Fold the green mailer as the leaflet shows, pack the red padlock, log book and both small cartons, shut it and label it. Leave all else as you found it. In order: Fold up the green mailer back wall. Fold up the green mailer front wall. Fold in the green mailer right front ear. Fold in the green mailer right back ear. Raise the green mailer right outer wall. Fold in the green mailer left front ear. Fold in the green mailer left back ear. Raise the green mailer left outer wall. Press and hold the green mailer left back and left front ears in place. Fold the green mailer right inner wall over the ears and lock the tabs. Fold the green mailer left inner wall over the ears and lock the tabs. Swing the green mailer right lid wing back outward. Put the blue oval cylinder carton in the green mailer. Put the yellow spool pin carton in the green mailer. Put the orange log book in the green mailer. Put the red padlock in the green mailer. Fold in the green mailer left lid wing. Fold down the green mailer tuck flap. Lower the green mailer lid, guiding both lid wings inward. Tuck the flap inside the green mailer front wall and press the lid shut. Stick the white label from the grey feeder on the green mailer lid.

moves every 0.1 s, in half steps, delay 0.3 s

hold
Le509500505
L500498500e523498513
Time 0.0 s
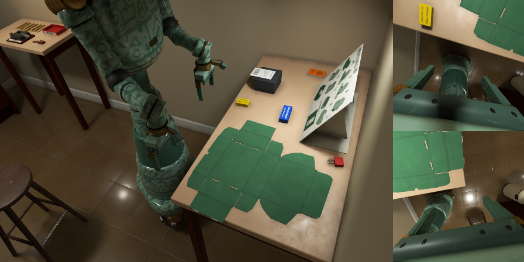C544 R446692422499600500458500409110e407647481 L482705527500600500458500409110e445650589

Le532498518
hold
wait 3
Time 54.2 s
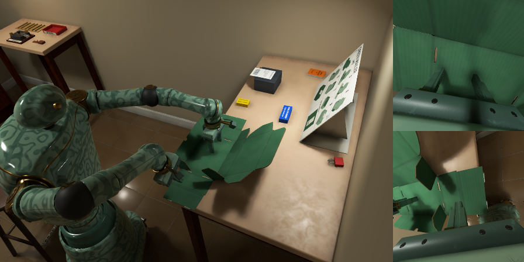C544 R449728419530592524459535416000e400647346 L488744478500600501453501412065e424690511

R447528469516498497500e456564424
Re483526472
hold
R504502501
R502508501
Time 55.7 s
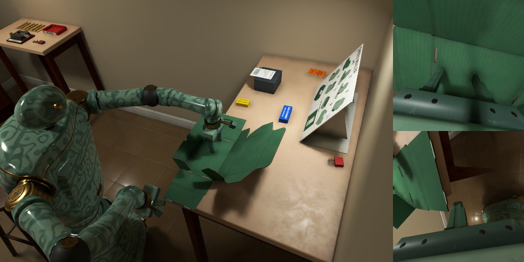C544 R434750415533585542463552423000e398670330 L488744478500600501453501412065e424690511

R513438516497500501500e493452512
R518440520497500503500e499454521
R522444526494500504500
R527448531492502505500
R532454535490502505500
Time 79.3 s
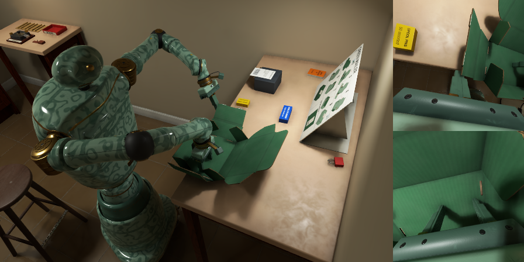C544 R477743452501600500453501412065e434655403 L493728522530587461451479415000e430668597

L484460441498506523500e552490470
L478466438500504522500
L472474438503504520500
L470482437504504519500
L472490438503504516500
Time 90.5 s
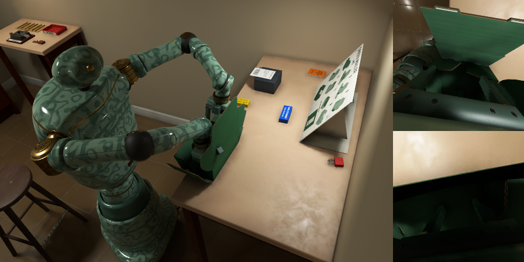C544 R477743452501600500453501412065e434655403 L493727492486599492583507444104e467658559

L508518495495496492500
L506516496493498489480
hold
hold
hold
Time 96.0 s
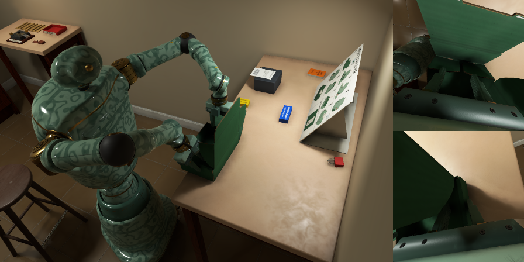C544 R474732441540591494453515413040e428640391 L495728490494599487586498449059e467659561

R505516487
hold
hold
hold
R519512488492498486497
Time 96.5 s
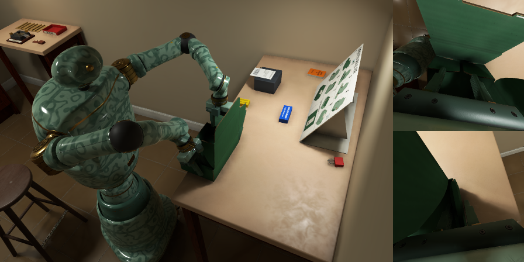C544 R475736438537591479450500414027e430640399 L495728490494599487586498449059e467659561

R531518480486498475473
R525514486488498481500e506510517
hold
R510510495
R508510495
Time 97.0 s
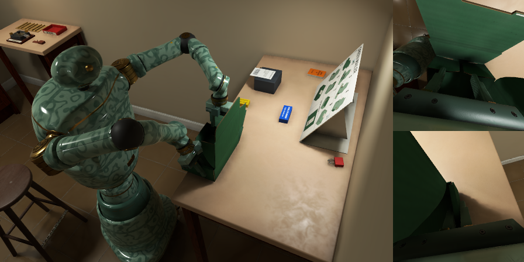C544 R477737436546585475451500413009e430641401 L495728490494599487586498450059e467659561

R506508489
R504506484
R505508487
R507512492
hold
hold
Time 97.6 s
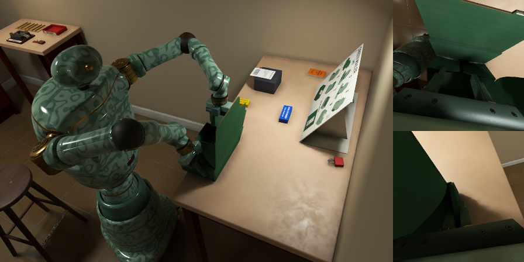C544 R478737436547585474451501413009e431641401 L495728490494599486587498450059e467659561

R507520492497502497509
R507526492
R507532492
R504528495499500502500
R504530495
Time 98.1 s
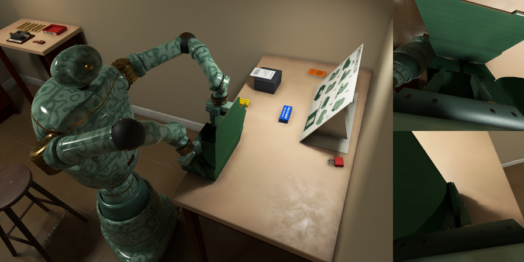C544 R478738435548584474451501413010e431642402 L495728490494599486586498450059e467659561

R504532495e508528497
R505528493497500497509e508528497
Re506518507
hold
hold
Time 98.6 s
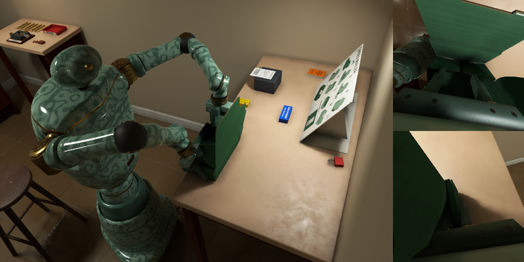C544 R478741435546585475451501413010e432645401 L495728490494599486586498450059e467659561

hold
hold
hold
R507516494496500494490 L506486507498502495460
R507508494 L509446516497508490460
R507506494 L515434529495528485460
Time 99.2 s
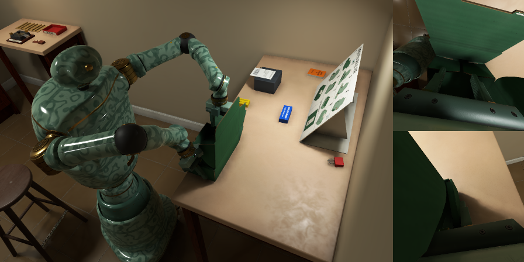C544 R478741435546585475451501413010e432645401 L495728490494599487586498449059e467659561

L517450545496550483476
L521468553496560481500
L523472553496562481500
R504506495 L521474551496560481500
L521476551497560484500
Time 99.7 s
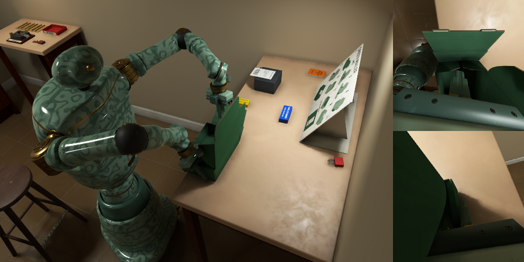C544 R478741435546585475451500413009e432645400 L498716499501599484566487426000e461657570

L525486546500562483500
L528496540500562483500
L530504535500562483500
L532508534502562484500
L533510532503562482500
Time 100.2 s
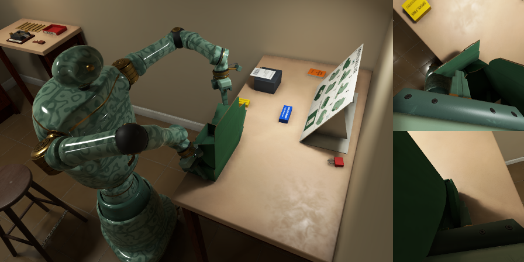C544 R478741435546585475451501413009e432645400 L504712510505598479521479405000e456660577

L532512529503560482500
L529524519502552484500
L526540505500540487500
L519554488498524493500
L512558479498508499500e511512487
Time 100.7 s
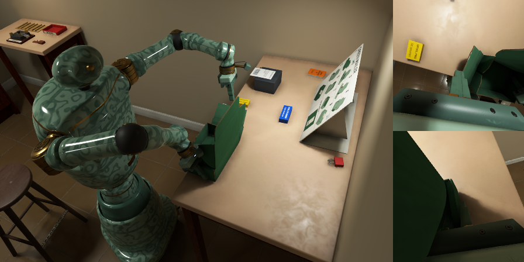C544 R478741435546585475451501413009e432645400 L512714519508597476465480408000e454664580

L504538482
L501514492500500500500
hold
hold
hold
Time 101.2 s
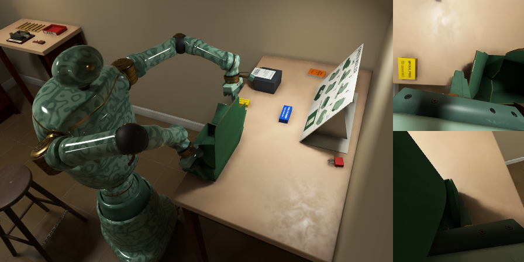C544 R478741435546585475451501413009e432645400 L515725516507596474452481415000e456667577

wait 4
L490488477494500504512
L479478454487502506540
L473476443480502503500
R506506496496500494500 L468482443476502502521
L465492444475502499500
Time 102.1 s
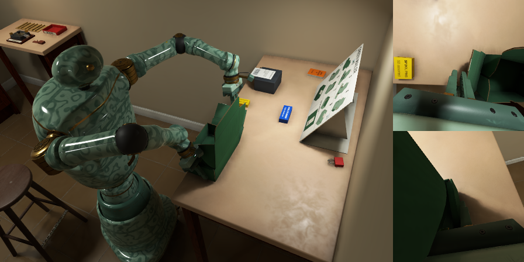C544 R478741435546585475451500413009e432645400 L514723513506596471452478415024e456667577

L464504444477502498500
L470508444484502496500
R504506495 L473510447491502496500
L480510450
L484508458494502498497
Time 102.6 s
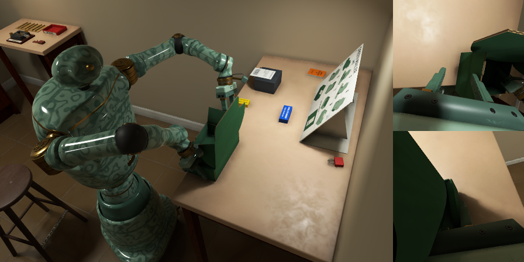C544 R478741435546585475451500413009e432645401 L506719499506588452452461422059e455668579

L487512467
L492518476497500497500
L495520479
L495520479499498497500
L496522481502498494500
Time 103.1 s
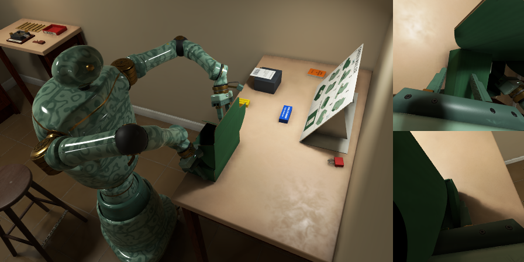C544 R478741435545586475450501413009e432645400 L501723489507585448450458424056e456671577

L497524484507498494500
L497524484509496493500
L497526484512496492496
L504530491521494484500e520494475
L510534497532492478487
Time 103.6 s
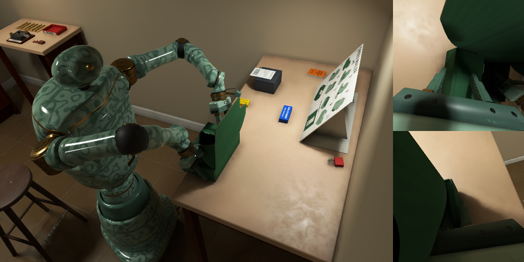C544 R478741435545586474450500413009e432645400 L500727485511586450449462423056e458672575

L516532502533490476500
L515530501527492478490
L518528503520494482487
L516524502511496487500
L512516502505498493500
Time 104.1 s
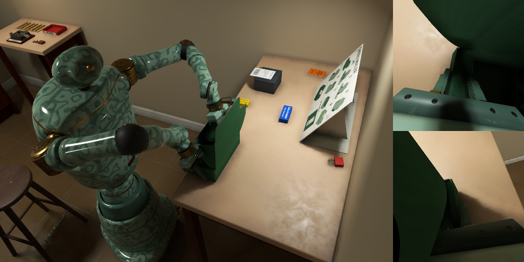C544 R478741434545586474450500413009e432645400 L502735484531591474451492413031e464671566

hold
hold
hold
L515510493494502487497
L525516486488506474500
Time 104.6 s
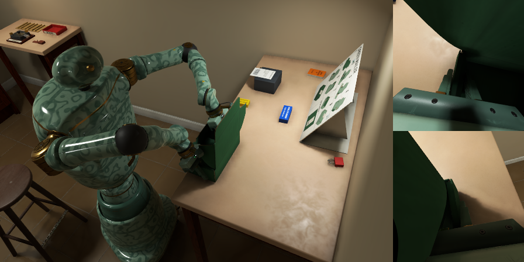C544 R478741435545585474451500413009e432645400 L504738484537590479452499412027e465673564

L521516491489504479490
L511512498497502490490
L509512499501500496490
L508512501503500497490
L511510506503500499490
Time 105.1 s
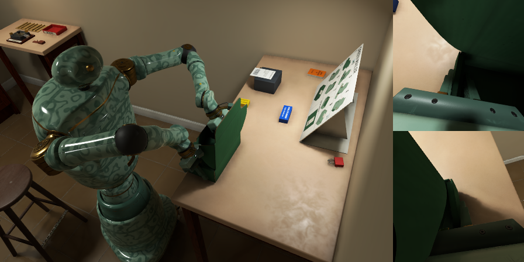C544 R478741434545586474449500414009e432645400 L507739482546584471449498414023e464676566

L514508509503500497490
L511510506503500497490
L505514498505498498492
L500514494504500500494
L499514491502500501495
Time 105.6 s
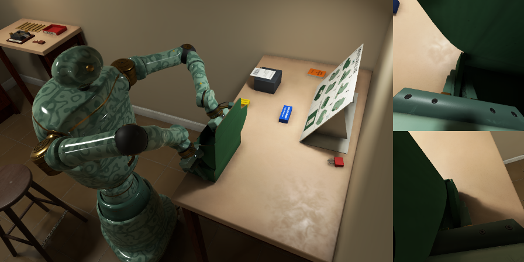C544 R478741434544586474449500414009e432645400 L508739483546584470449498414013e463676567

L500512494500500500495
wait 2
L500520494499500502509
L500528494
L500534494
L498526493
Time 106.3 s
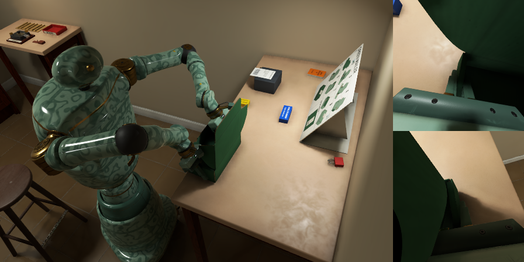C544 R478741434544586474449500414009e432645400 L508739483547583472449500414009e464676566

L498528493500500500509
L498532493
L500532494
hold
hold
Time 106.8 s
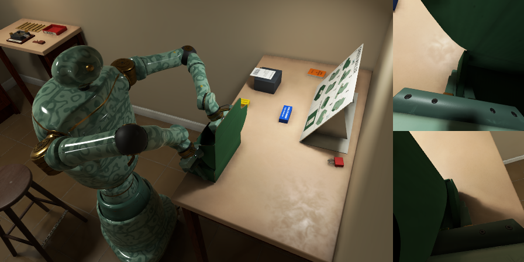C544 R478741434544586474449500414009e432645400 L508742483546585473449500414010e464677565

R506504502496496494504 L500516494497500497504
R506502502496496494525 L500506494
L501502492496500494500
hold
hold
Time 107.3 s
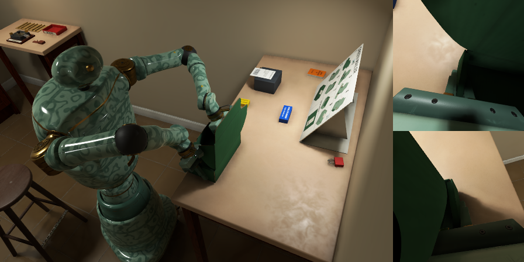C544 R478741434545586474449500414023e432645400 L508742483545585474449500414009e464677565

R499502502
R486480508
R472454517
R462436520498500499500
R456432520503500503500
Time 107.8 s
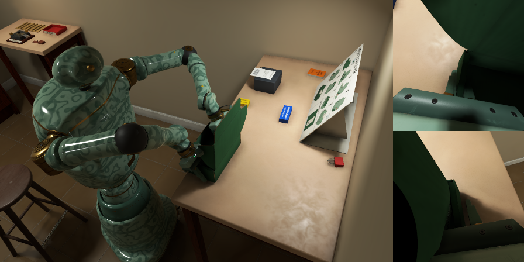C544 R478741435546585474451500413034e432644400 L508742483545585473449500414009e464677565

R448428514508502514500
R440426507511502521516 L502504494
R445432486515502523500 L513500482
R460442459516500521500 L526498465497496497500
R482460429515498516500 L534500455497494497500e524500453
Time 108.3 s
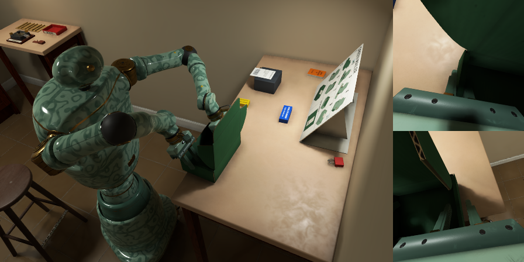C544 R467724439542588476450500413036e426632399 L508742483545585473449500414009e464677565

R495474411515496512500 L535500451
R503482403514496509500 L535500451499496497500
R505484401514496508500 L537500454499494497500
R505486401514496508500 L533502457
R505484401512496507500 L527506463499498497500
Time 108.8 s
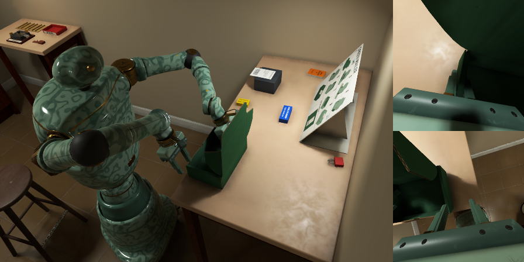C544 R460712424529595489451505413050e414626377 L515742473546585473451500413009e469677556

R504482403512496509500 L517506479499498497500
R506484410512496509500 L507504492
R504490444
R501498479502498501500
R501500498
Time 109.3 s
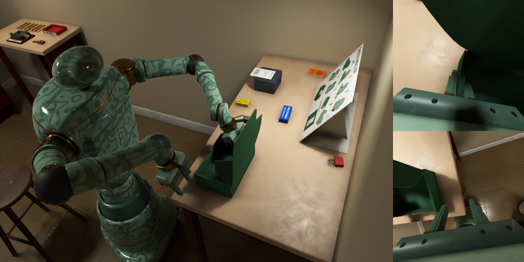C544 R462707396522597503454513412050e395632352 L521742465546585475454500411009e472678545

hold
R501498503500504500490
R507494509510522497500
R515490516519542494500
R518490520524554494500
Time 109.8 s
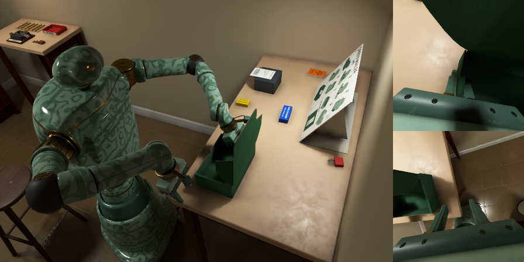C544 R462707393522597504455514412050e393633351 L521742465547585475454500411009e472678545

R519488522524556494500
R519488522522556491500
R520488520522554491500
R519490518524554492500
R518488520524554492500e502500501
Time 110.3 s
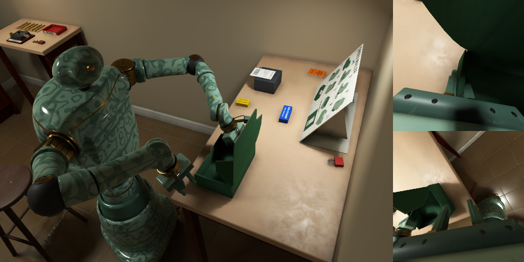C544 R466704398531594511423532444040e393635350 L521742465547585475454500411009e472678545

R518488520524554492500
R519488518524556492500
R520488516524556492500
R519488518524554492500
R519488518524554492500
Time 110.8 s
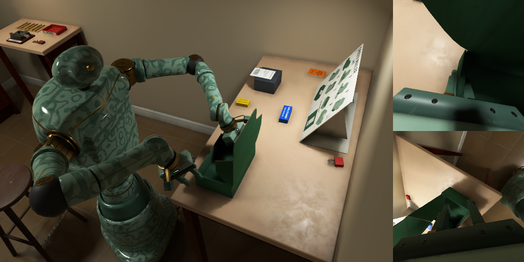C544 R471701403542590513410543489040e394636350 L521742465547585475454500411009e472678545

R520488516524556494500
R520488516524556494500
R520488516522554491500
R517488517522554491500
R518488515524556492500e525492524
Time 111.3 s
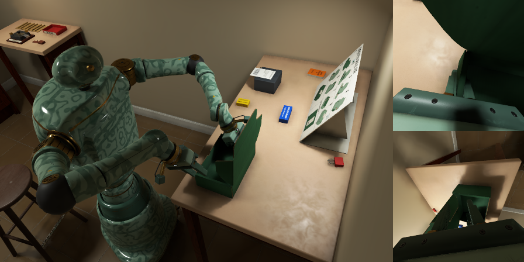C544 R476699407552585508421545542040e397636352 L521742465547585475454500411009e472678545

R518486515524556492500
R516486515524556492500
R516488515524554492500
R516490515524554492500
R516490515524554492500
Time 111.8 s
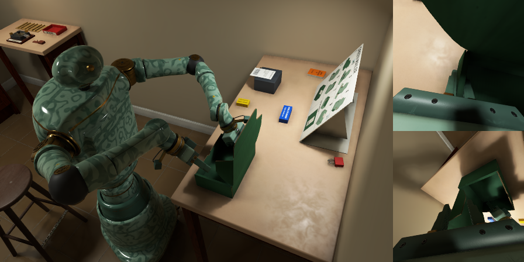C544 R481695411560580496460534585040e405635358 L521742465547585475454500411009e472678545

R516488515524556494500
R516488515522556493500
R513490516522554491500
R513490516522554491500
R512490513522550493500
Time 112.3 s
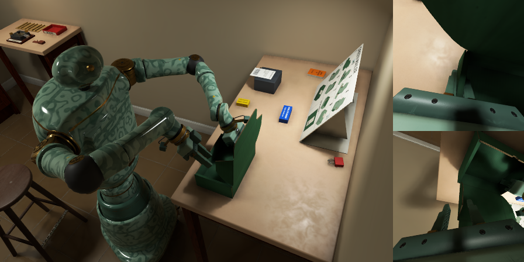C544 R485692415560578483508515598040e412635366 L521742465547585475454500411009e472678545

R509492510515532495500
hold
R500500500500502500500
hold
hold
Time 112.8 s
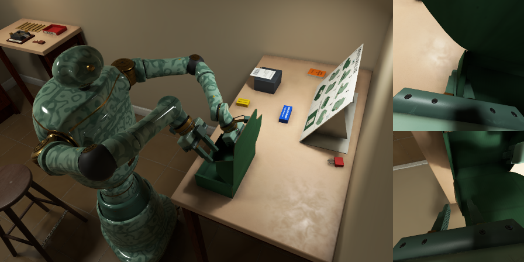C544 R488690418556579475542499591040e417635372 L521742465546585475454500411009e472678545

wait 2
R497498501
R496498500
hold
R498498499
hold
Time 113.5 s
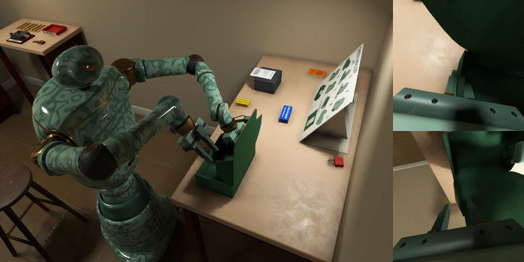C544 R488691418556579474541500591040e417635373 L521742465547585475454500411009e472678545

hold
R515522493500498500500
R531546486501494498500
R539558483501494498500
R538552484499494497460
R522532491
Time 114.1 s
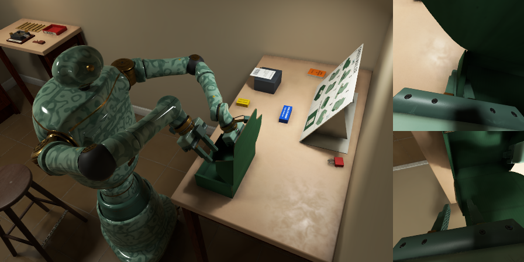C544 R489692418556579475541500591040e417636372 L521742465547585475454500411009e472678545

R508512497
hold
R498500499500496500500
R498500493500476500500e483502472
R496500488500454500500
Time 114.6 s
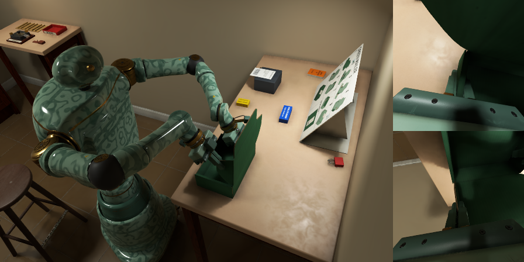C544 R496702414558578477537500593002e420644371 L521742465546585476454500411009e472678545

R496500483500442500500
R497500484500440500500
R501502485500440500500
R501500485498440499500
R504502484498440499500
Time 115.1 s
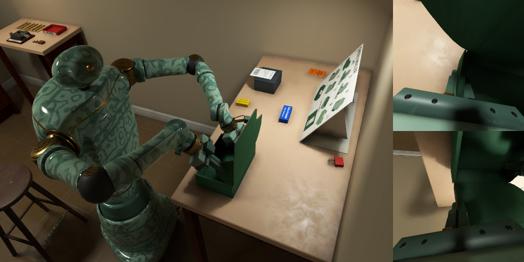C544 R495702412563578494511499599002e414646361 L521742465547585475454500411009e472678545

R506502485498440499500
R508502486500438500500
R509500488498438499500
R510500491499440497500
R512502492499440497500
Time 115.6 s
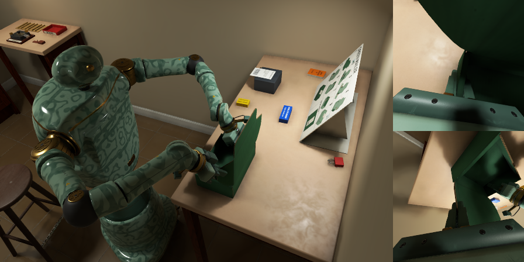C544 R496702408557577528458498591002e405654351 L521742465547585476454500411009e472678545

R514502492500438500500
R515502493500438500500
R515500495498438499500
R513500499499448497500
R503500503498490499500
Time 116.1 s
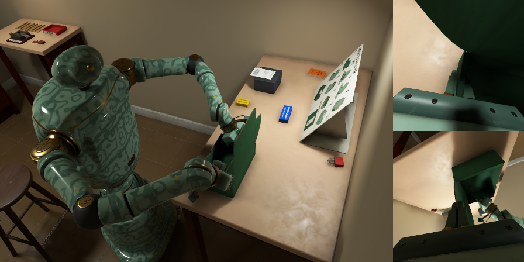C544 R499702404531576556414497551002e413661357 L521742465547585476454500411009e472678545

R491502507497536501500
R482502508497558501500
R481502510497560501528
R489500511497542501500
R492498503499518502500
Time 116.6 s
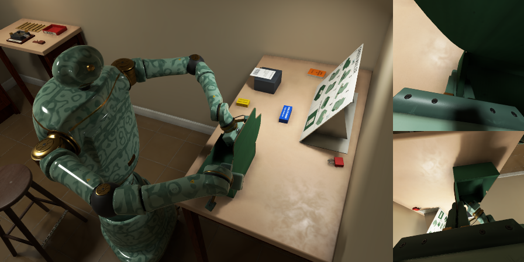C544 R500702404524576560408498538002e416661360 L521742465547585476454500411009e472678545

R484470481
R467442462
R454440459490486498500
R447460469478470496500
R449484481470460495500
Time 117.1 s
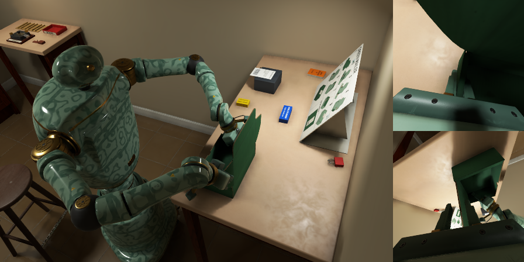C544 R497700404540577550423498564030e407659351 L521742465547585475454500411009e472678545

R453498489466456494500
R455506494464454493500
R455506494464454493500e491470501
R456506492466454494500e487468501
R456506492466454494500
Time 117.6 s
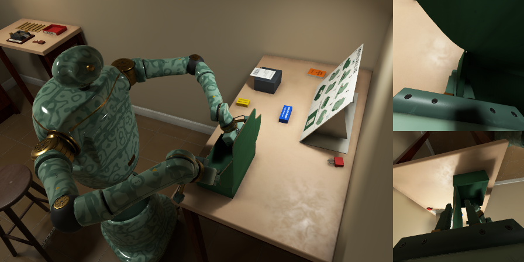C544 R485692397532584544410512543030e399651348 L521742465547585475454500411009e472678545

R458506493466454494500
R459504491466456494500
R459504491466456494500
R460504491466458494500
R474502495478472496500
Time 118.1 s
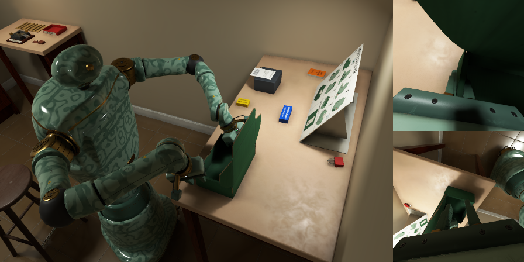C544 R473693395523593527403525497030e396644347 L521742465547585475454500411009e472678545

R490500498492488499500
hold
hold
hold
hold
